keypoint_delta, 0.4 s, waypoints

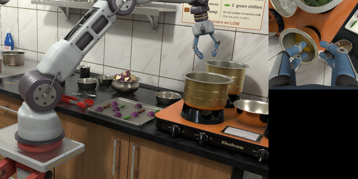R 337 220 1455, 29 96 5, -94 28 18, 36, tips 18 -26 146, 18 26 147, -18 26 147, -18 -26 146. Camera 509, 2 27 96, 100 -6 0

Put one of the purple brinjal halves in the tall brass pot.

R397573485444517449453498461t500500500i500500500m500500500r500500500
